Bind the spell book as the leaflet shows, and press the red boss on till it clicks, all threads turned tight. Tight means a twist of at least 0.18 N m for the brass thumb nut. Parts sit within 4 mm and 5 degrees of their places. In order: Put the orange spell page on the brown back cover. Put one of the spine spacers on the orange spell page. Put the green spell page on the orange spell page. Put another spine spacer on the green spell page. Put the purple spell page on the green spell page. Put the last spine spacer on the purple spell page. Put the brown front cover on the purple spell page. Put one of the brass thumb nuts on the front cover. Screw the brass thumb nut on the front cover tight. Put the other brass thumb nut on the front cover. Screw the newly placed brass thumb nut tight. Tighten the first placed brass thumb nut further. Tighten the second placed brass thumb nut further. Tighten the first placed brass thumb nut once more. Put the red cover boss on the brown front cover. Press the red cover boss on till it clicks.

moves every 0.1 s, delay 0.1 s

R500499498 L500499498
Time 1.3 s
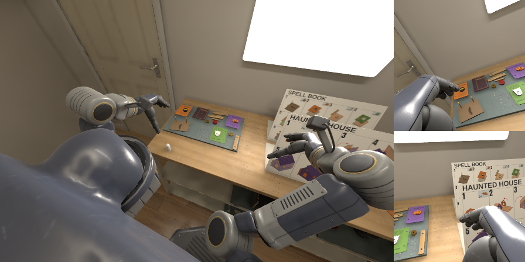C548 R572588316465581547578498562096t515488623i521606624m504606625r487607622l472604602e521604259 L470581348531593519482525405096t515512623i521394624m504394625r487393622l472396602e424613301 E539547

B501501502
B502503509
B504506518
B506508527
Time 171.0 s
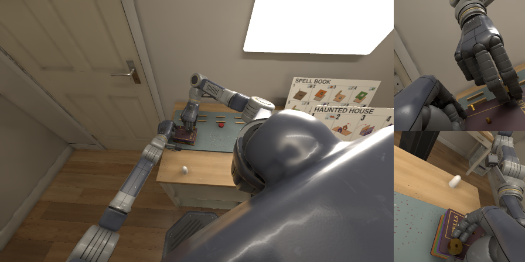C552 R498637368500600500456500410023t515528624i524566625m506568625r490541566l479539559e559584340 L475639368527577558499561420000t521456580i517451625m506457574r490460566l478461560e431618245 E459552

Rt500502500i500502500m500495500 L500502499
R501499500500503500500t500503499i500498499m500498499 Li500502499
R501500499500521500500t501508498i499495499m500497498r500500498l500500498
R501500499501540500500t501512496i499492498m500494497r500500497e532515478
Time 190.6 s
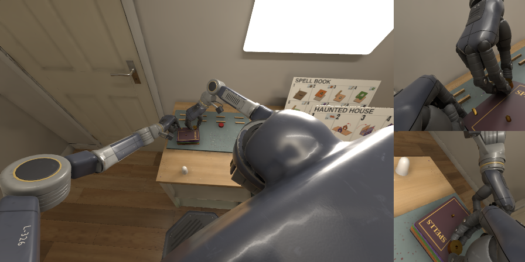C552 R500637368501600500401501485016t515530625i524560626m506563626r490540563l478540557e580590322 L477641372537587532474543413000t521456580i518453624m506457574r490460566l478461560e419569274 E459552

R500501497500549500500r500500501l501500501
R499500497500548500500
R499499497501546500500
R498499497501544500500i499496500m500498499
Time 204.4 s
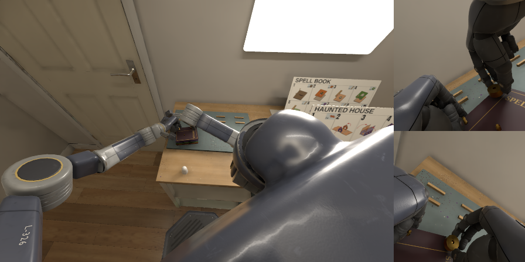C552 R500637368500600500521500598009t512537623i525569626m506556623r490542557l478540552e563613314 L479641372537587532474543413000t521456580i518453624m506457574r490460566l478461560e420569274 E459552

Rt502486501i499508499m500513501r500499504l501500502
Rt503484502i499508500m500513502l501499505
Ri499503500r500499507
Rt501495500i500497500m500505501
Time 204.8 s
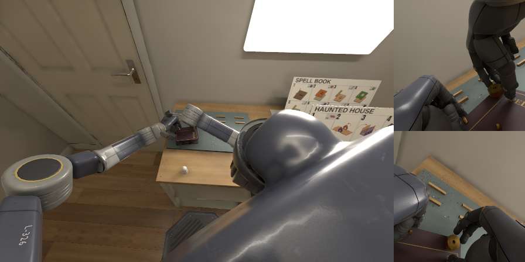C552 R499637368500600500521500598035t515523624i524576625m506569624r490540561l479539556e563613314 L479641372537587532474543413000t521456580i518453624m506457574r490460566l478461560e420569274 E459552

Ri500495500r500500504l500500502
Rt500501500l500500502 L499499499
Rr500500502 L498499500
R496498501l500500502e497495507 L495499499
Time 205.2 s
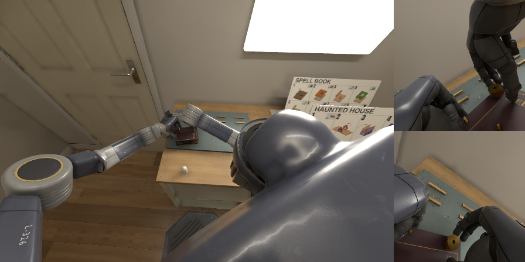C552 R499637368500600500521500598034t515522624i524571625m506571625r490540565l479539558e563613314 L479641372537587532474543413000t521456580i518453624m506457574r490460566l478461560e420569275 E459552

R493498502500497500500 L493499498
R495499502500482500500 L491499497
R498500500500466500500e528491489 L493499496
R501499499500459500500 L497499496
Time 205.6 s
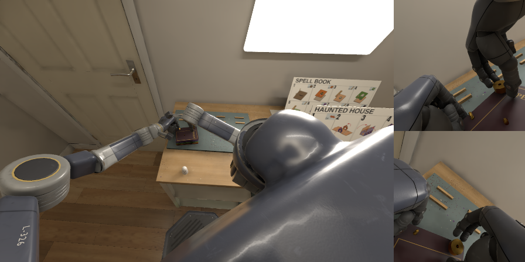C552 R498637369500600500495500600033t515522624i524571625m506571625r490540566l479539559e569610313 L476641372537587532474543413000t521456580i518453624m506457574r490460566l478461560e419569274 E459552

R502499498500460500500e533482491 L500499496
R501499499501475500500
R500499499
hold
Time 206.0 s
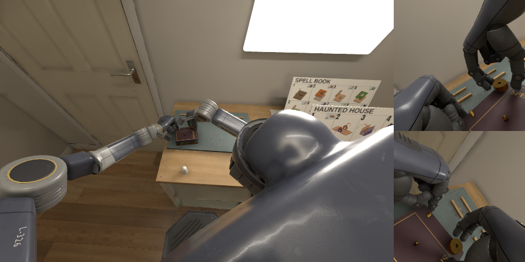C552 R498637369501600500458500591033t515522624i524571625m506571625r490540566l478539559e577605311 L476641371537587532474543413000t521456580i518453624m506457574r490460566l478461560e418569273 E459552

R500500498500500501500
hold
hold
R500499499
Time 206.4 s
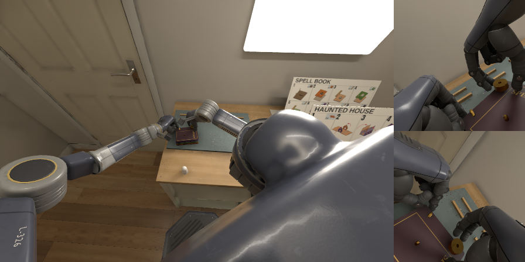C552 R498637369500600500458500591033t515522624i524571625m506571625r490540566l478539559e577605310 L476641371537587532474543413000t521456580i518453624m506457574r490460566l478461560e418569273 E459552

hold
hold
Rt500502500i500497500m500498500
Rt500510500i500490500m500491500
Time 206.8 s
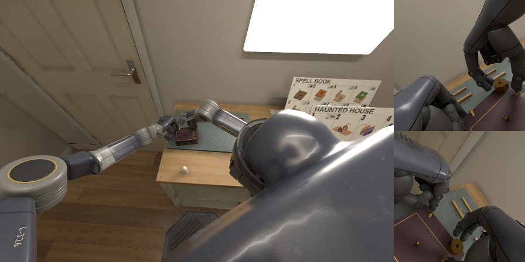C552 R498637369500600500458500591033t515523624i524571625m506571625r490540566l478539559e577605310 L476641371537587532474543413000t521456580i518453624m506457574r490460566l478461560e418569273 E459552

R501498499t500504500i500499500m500499500
Rt500501500i500499500m500499500
R500499499t500503500i500496500m500496500
Ri500495500m500496500
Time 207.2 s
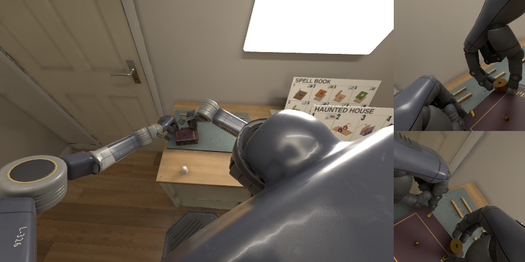C552 R498637369500600500458500591024t515527624i524566625m506567625r490540566l478539559e578605310 L476641371537587532474543413000t521456580i518453624m506457574r490460566l478461560e418569273 E459552

Ri500495500m500496500
Rt500504499
Rt501512497i499493498m500495498r500500498l501501498
Rt501502500i500498500m500499500r499500500l501500500
Rt502508498i499494499m500496499r500500499l500500499
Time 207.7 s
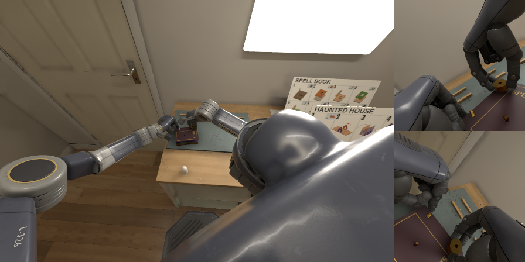C552 R498637369500600500458500591014t513532624i524562625m506562624r490540565l479539559e578605310 L476641371537587532474543413000t521456580i518453624m506457574r490460566l478461560e418569274 E459552

Rt503513496i499492498m500494498r500500497l500500498
Rt503517495i498490497m500493497l501500497
Rt502512496i499492497m500495498r500500497
Rt502510497i499494498m500497499r500500497l501501498
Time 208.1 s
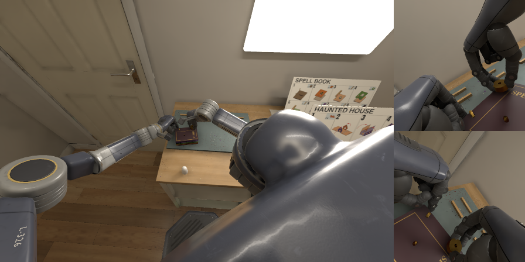C552 R498637369500600500458500591011t514534624i524561625m506560624r490540562l479539556e577605310 L476641371537587532474543413000t521456580i518453624m506457574r490460566l478461560e418569273 E459552

Rt502507498i499495498m500498499l500500498
Rt502505499i499496499m500499500r500500497l500500498
Rt502505499l500500498
Rr500501498
R499500498500506500500t503505499l500501499
R499500498500513500500i499495499m500499500r499502500
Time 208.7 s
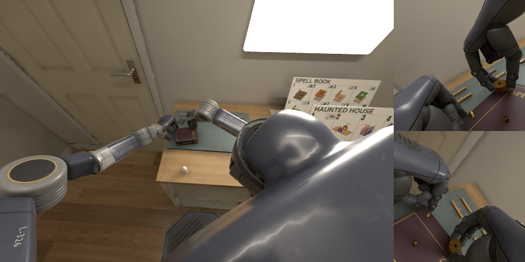C552 R498637369500600500459500591015t513531624i524563626m506561625r491540559l479540553e577605310 L476641371537587532474543413000t521456580i518453624m506457574r490460566l478461560e418569274 E459552

R499500498500516500500t503505499l500501501
R499500498500517500500t504505499r500501501
R499500498500518500500t504504500i499496499m500499500r500500502l500500502e486505507
R499500499500517500500t504503500m500500499r500499502
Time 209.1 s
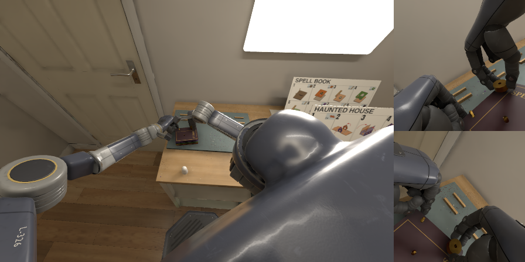C552 R498637369500600500482500598016t513530624i525563626m506562625r490542559l479541554e571609312 L476641371537587532474543413000t521456580i518453624m506457574r490460566l478461560e418569274 E459552

R500501499500511499500r500499503l500499502
Rt503503499l501499502
R500500499500501500500i499497499m500500501r500500502l501499502
hold
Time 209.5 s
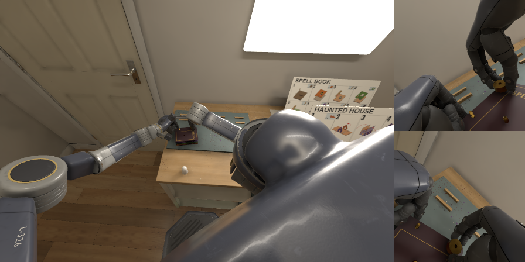C552 R498637369500600500495500600018t513529624i524563626m506562625r490541562l479539556e569610313 L476641371537587532474543413000t521456580i518453624m506457574r490460566l478461560e418569274 E459552

R500500499500501500500t504508499i499496499m500498500
R500500499500506500500t505511497i499494498m500496498r500500498l500501498
R500500499500512500500r500500497
R499500499500515500500t504508498m500498499
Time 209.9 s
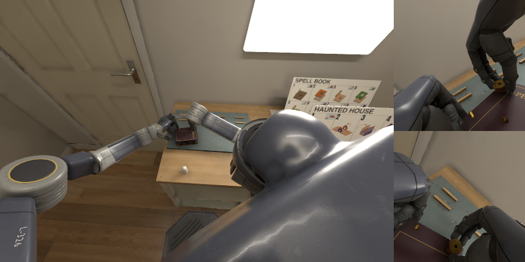C552 R498637369500600500504500600012t514533624i524561625m506560624r490541561l478540555e566611314 L476641371537587532474543413000t521456580i518453624m506457574r490460566l478461560e418569274 E459552

R498500499500515500500t502506499m500498500r500500497l500501498
R499501499500515499500t503507499i498494499m500498500
R499501499500515499500t503508498r500501497l500501498
R500501499500510500500t504506499i498495499l500501498
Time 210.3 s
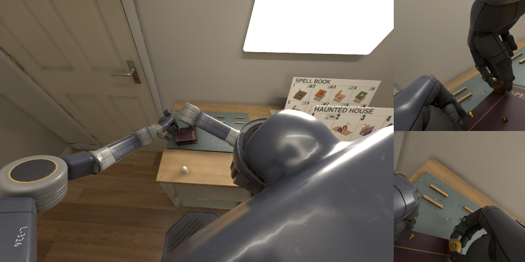C552 R497637369500600500526500597010t513535623i525561626m505559625r490541558l478541553e560612317 L476641371537587532474543413000t521456580i518453624m506457574r490460566l478461560e418569274 E459552

Rt503503500m501499500
R500500499t502502500i499498499m501501500r499501501l501499500
Rt502501500m501502500r499500502l501499502
R500500499501501500500t503500500i499499499r500500503
